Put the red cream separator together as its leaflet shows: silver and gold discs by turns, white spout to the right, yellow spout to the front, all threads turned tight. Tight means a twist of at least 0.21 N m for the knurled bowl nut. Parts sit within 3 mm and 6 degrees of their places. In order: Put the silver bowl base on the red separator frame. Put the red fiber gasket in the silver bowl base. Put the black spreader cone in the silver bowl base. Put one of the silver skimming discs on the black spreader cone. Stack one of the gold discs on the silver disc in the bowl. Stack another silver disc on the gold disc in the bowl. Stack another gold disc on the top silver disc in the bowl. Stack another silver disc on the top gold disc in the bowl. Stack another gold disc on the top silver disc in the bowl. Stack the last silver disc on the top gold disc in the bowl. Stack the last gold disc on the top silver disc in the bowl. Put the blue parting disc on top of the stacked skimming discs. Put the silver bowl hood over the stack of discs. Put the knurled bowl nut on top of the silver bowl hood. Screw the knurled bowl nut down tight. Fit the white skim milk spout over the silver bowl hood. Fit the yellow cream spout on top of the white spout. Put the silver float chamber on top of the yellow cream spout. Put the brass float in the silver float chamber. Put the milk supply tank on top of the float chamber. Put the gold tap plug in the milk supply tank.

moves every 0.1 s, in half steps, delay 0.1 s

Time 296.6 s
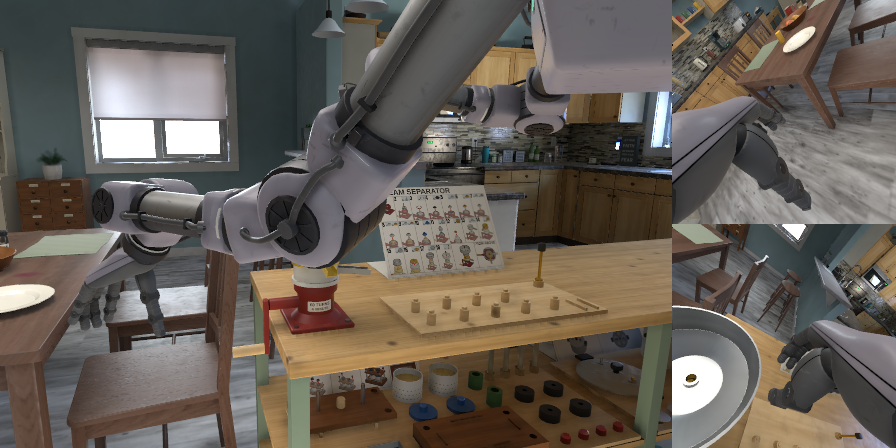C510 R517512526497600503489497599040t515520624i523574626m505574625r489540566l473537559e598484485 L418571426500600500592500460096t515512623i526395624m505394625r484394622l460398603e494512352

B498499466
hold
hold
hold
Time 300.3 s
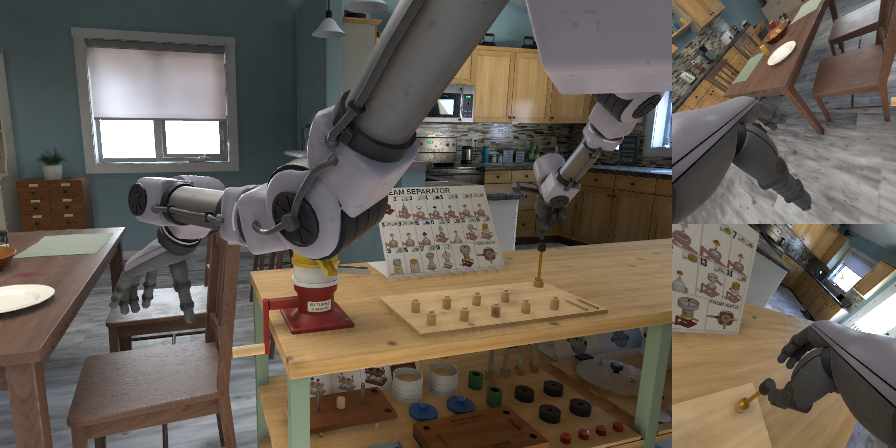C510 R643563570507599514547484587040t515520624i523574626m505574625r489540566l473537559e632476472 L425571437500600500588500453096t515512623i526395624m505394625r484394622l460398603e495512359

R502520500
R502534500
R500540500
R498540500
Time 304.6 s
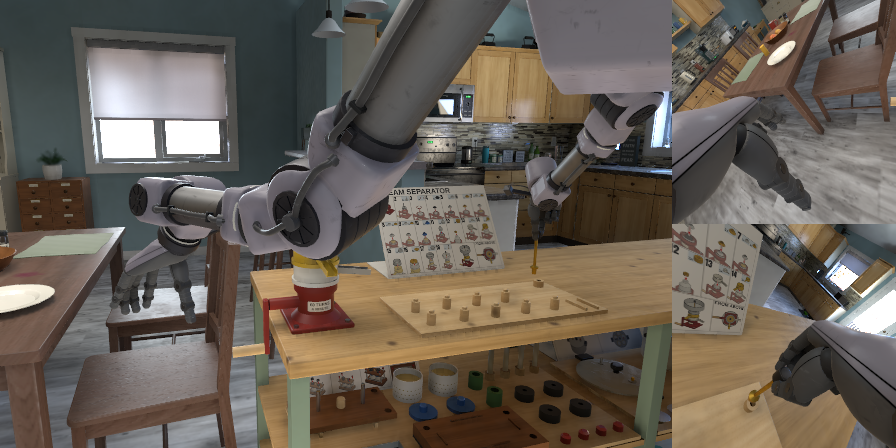C510 R636564571508599514550484585014t514530624i522559625m505559625r488543556l472540550e631480471 L425571437500600500588500453096t515512623i526395624m505394625r484394622l460398603e495512359

R377472501498514500500
R373466498498512500500
R376460493
R376452489500502500500
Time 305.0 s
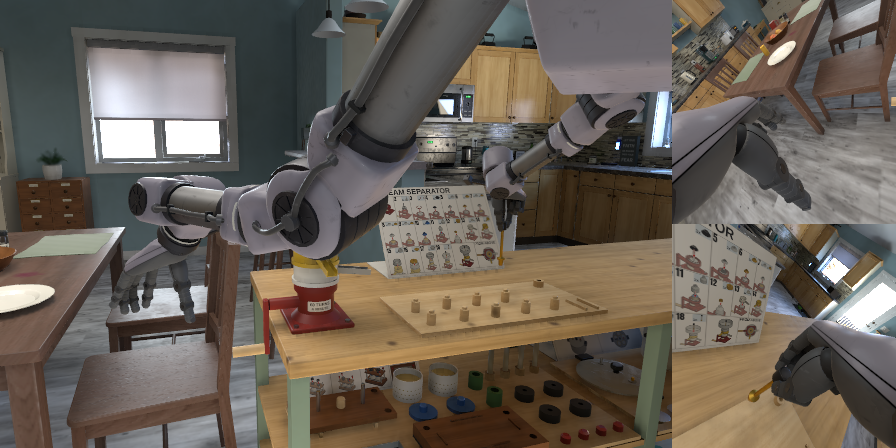C510 R612558571509599513558484580014t514530624i522559625m505559625r488543556l472540550e626480475 L425571437500600500588500453096t515512623i526395624m505394625r484394622l460398603e495512359

R381446485
R385442482500498500500
R390438478498492500500
R394432475498488500500
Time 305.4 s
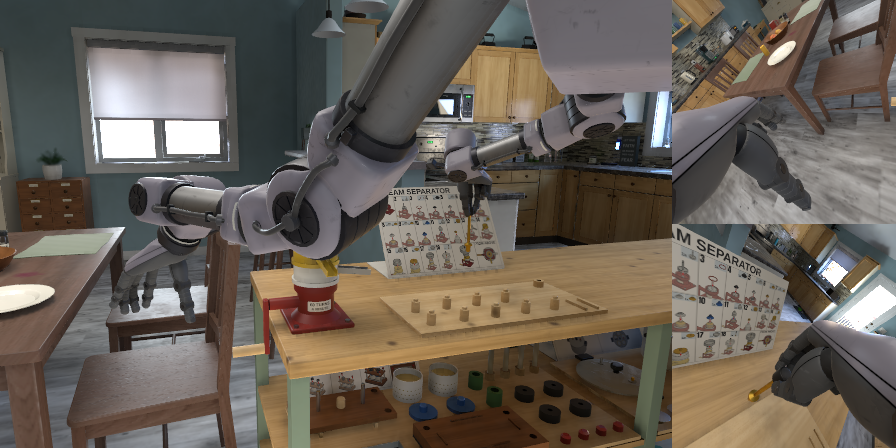C510 R587547568509599513557484581014t514530624i522559625m505560625r488543556l472540550e620485477 L425571437500600500588500453096t515512623i526395624m505394625r484394622l460398603e495512359

R400428474500486500500
R400422470500482500500
R403418466500478500500
R413416465498476500500
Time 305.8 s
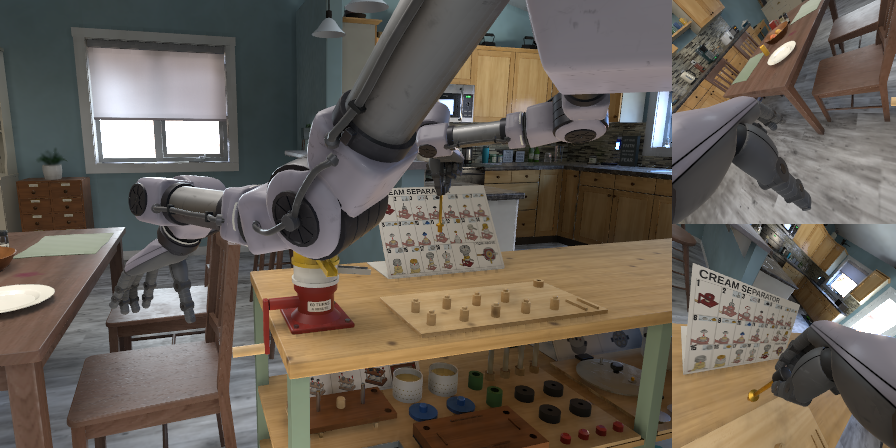C510 R566531562508599514547484587014t514530624i522559625m505559625r488543556l472540550e614487478 L425571437500600500588500453096t515512623i526395624m505394625r484394622l460398603e495512359

R417412464498474500500
R421408462500472500500
R422404459500470500500
R430404458498468500500
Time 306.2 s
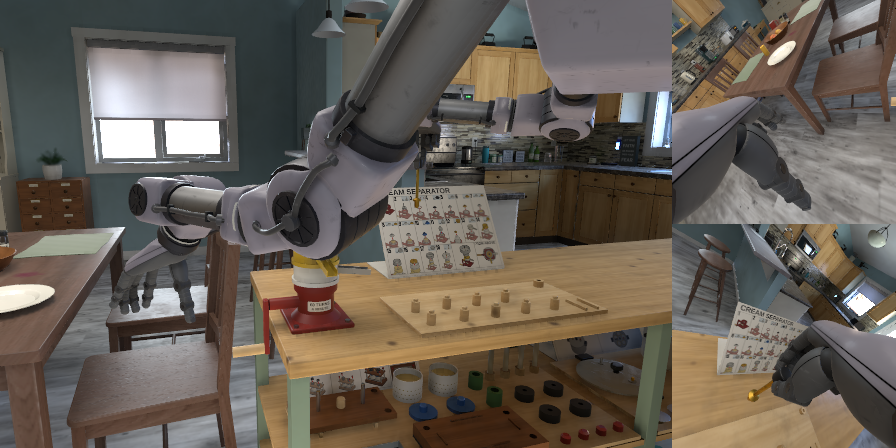C510 R549512554505599516530484594014t514530624i522559625m505559625r488543556l472540550e609486481 L425571437500600500588500453096t515512623i526395624m505394625r484394622l460398603e495512359

R434402456498466500500
R438398453500464500500
R448414458500468500500
R464436466498474500500
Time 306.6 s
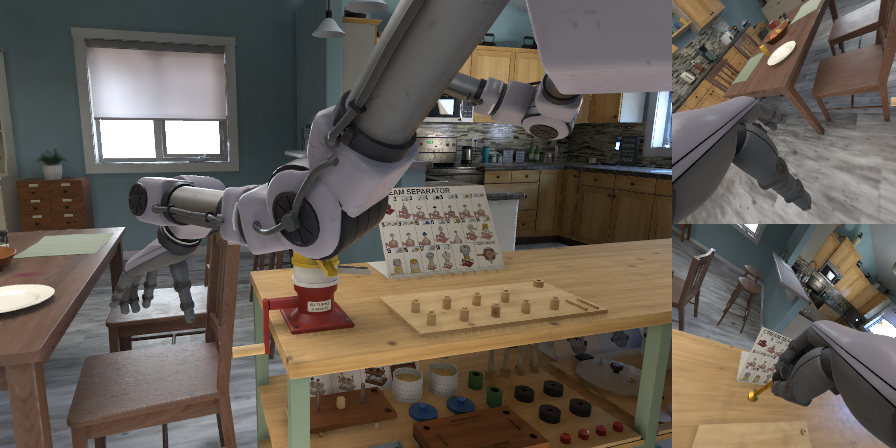C510 R535492545501599516506484598014t514530624i522559625m505560625r488543556l472540550e603485484 L425571437500600500588500453096t515512623i526395624m505394625r484394622l460398603e495512359

R479462478498484500500
R493480491
R498496496500498502500
hold
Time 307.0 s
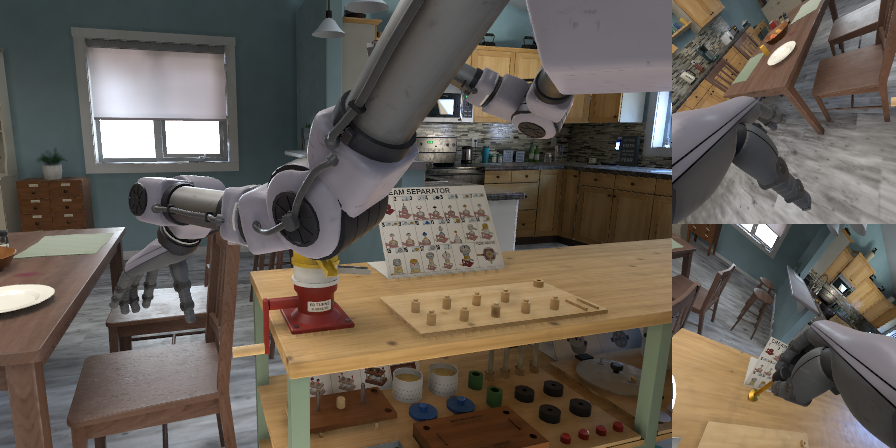C510 R531485541500599515497485599014t514530624i522559625m505560625r488543556l472540550e599485485 L425571437500600500588500453096t515512623i526395624m505394625r484394622l460398603e495512359

hold
hold
B499502505
R500500502 B497506518
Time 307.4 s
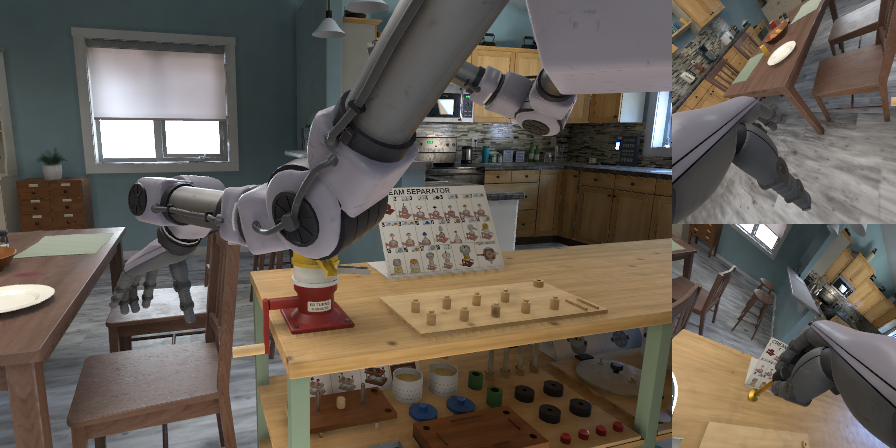C510 R531485541499599516497484599014t514530624i522559625m505560625r488543556l472540550e600483485 L425571437500600500588500453096t515512623i526395624m505394625r484394622l460398603e495512359

B494511537
B491516553
B490520562
B490520562
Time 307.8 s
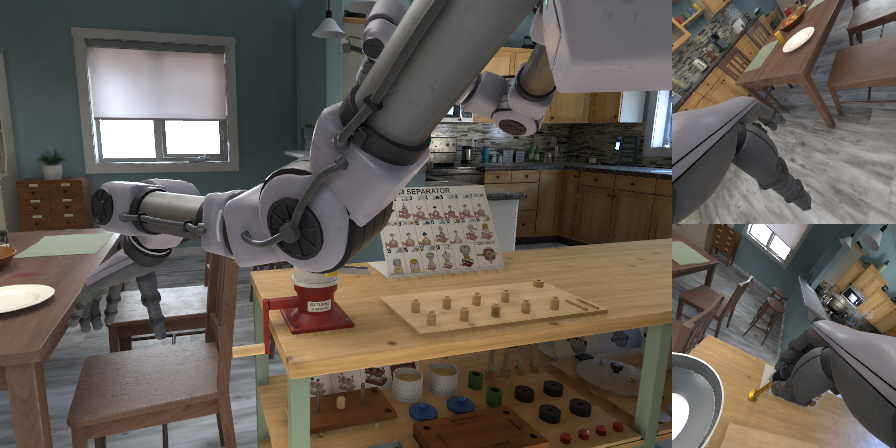C510 R511485531498599515486484598014t514530624i522559625m505559625r488543556l472540550e588484484 L416571415500600500593500463096t515512623i526395624m505394625r484394622l460398603e495512348

B491517556
B493512541
B496507521
hold
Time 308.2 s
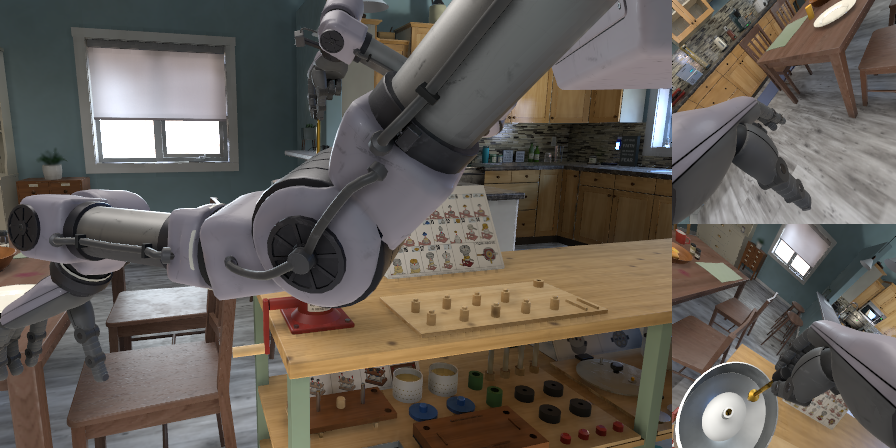C510 R486485514496599515472484595014t514530624i522559625m505559625r488543556l472540550e567484478 L409571385500600500597500477096t515512623i526395624m505394625r484394622l460398603e497513330

hold
hold
hold
hold
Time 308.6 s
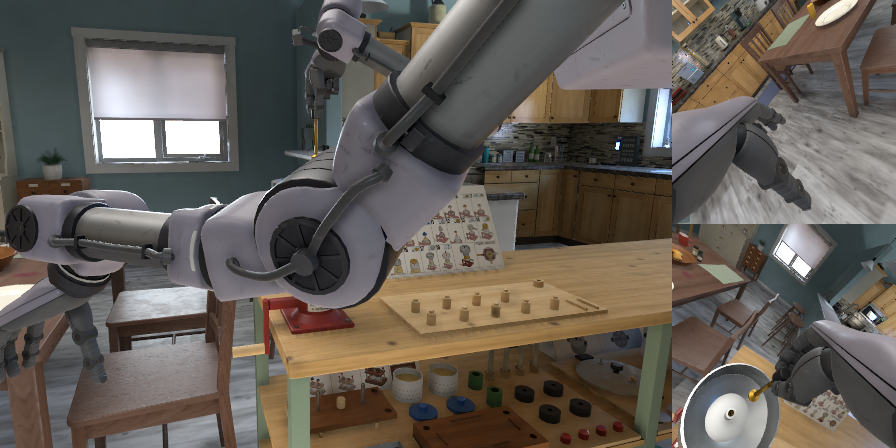C510 R486485514495599515472484595014t514530624i522559625m505559625r488543556l472540550e566484477 L410571385500600500597500477096t515512623i526395624m505394625r484394622l460398603e497512328

hold
R498518502t502518494m500495498
R496542502
R496574500
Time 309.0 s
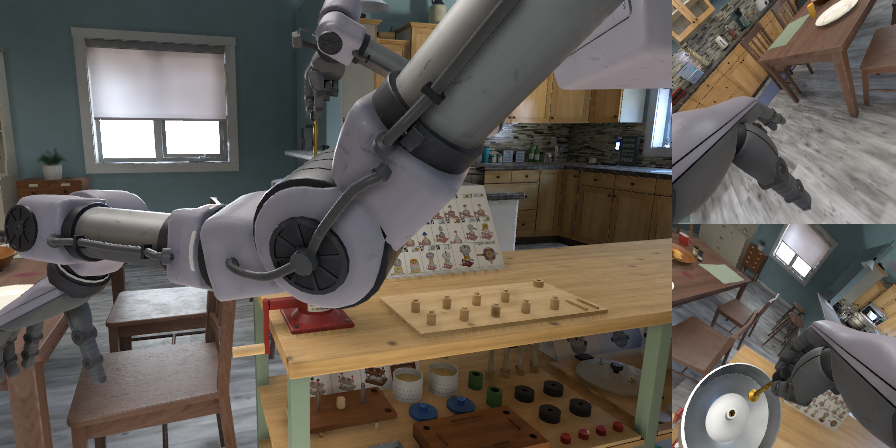C510 R486487514495599515472484595014t514530624i522559625m505560625r488543556l472540550e567484477 L409571385500600500597500477096t515512623i526395624m505394625r484394622l460398603e497512328

R498592500
R500592500
R500578500
R500546500
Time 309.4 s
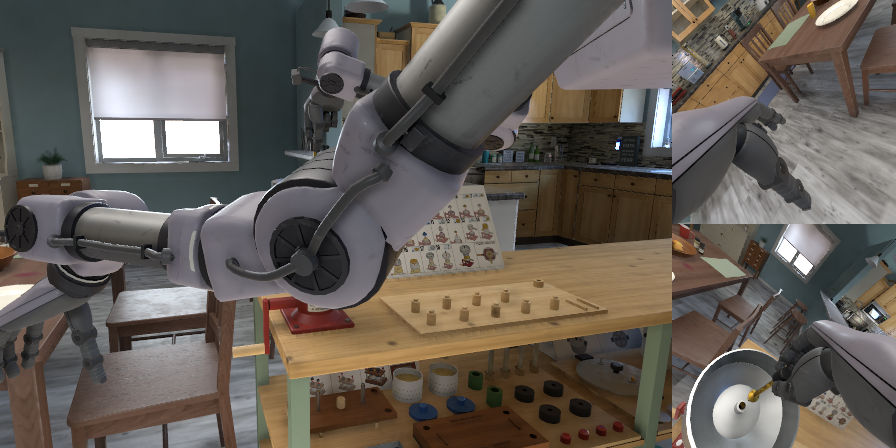C510 R485505514495599515472484595014t514531624i522559625m505560625r488543556l472540550e571491474 L410571385500600500597500477096t515512623i526395624m505394625r484394622l460398603e497512328

R500516500
hold
hold
R500504500496500497500
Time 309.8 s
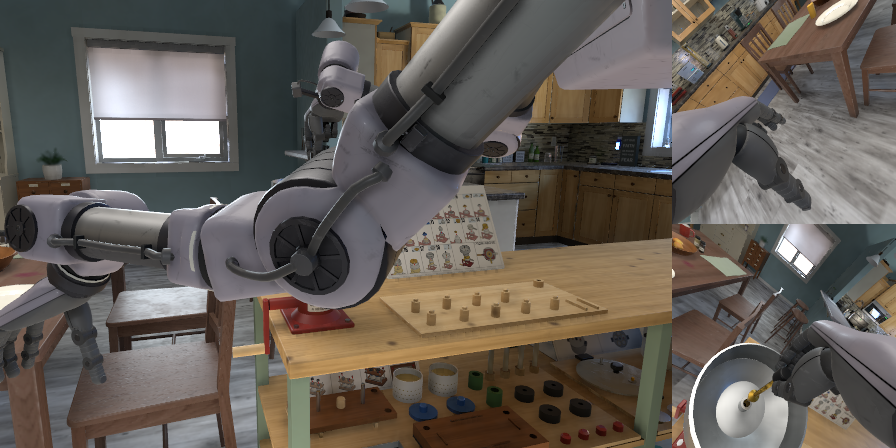C510 R485509514495599515472484595014t514531624i522559625m505560625r488543556l472540550e572494472 L409571385500600500597500477096t515512623i526395624m505394625r484394622l460398603e497512328

R500508502493500495500
R498510502
R498508502
R500506500
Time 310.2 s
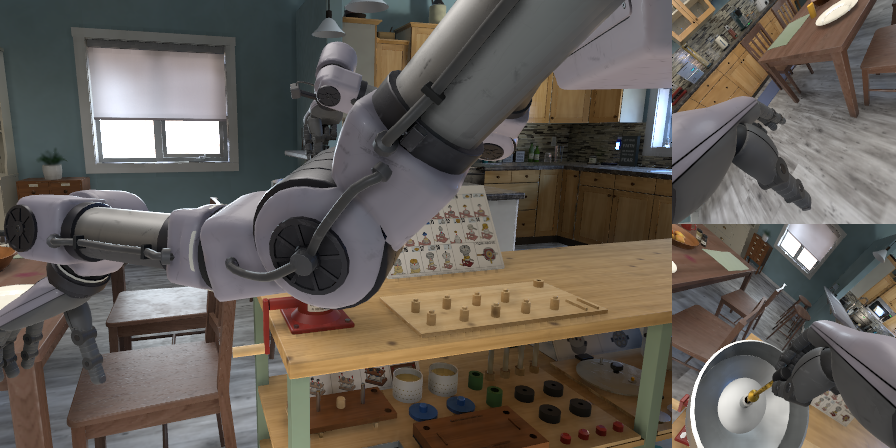C510 R485510514497599512471488595014t514531624i522559625m505560625r488543556l472540550e570495471 L409571385500600500597500477096t515512623i526395624m505394625r484394622l460398603e497512328

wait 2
R500500500
hold
R500502500
Rt503517495i499488496
R500504500
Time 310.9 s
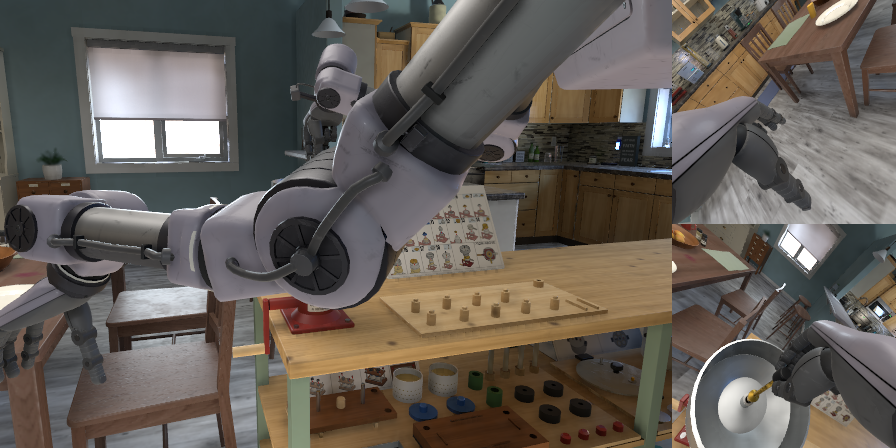C510 R485511514497599512471488595014t514531624i522559625m505560625r488543556l472540550e570496471 L409571385500600500597500477096t515512623i526395624m505394625r484394622l460398603e497512328

R500506500
R500512500
R500516500
R500520500
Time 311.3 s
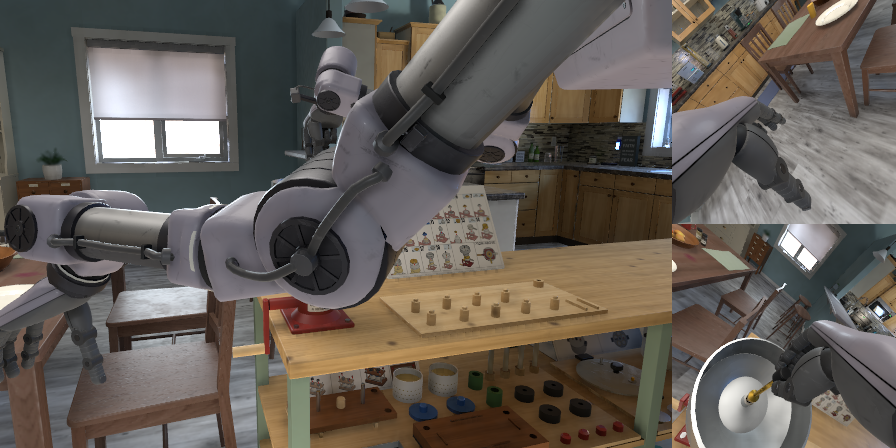C510 R485512514497599512471488595014t514530624i522559626m505560625r488543556l472540550e570496470 L409571385500600500597500477096t515512623i526395624m505394625r484394622l460398603e497512328

R500520500
R500514500
hold
hold
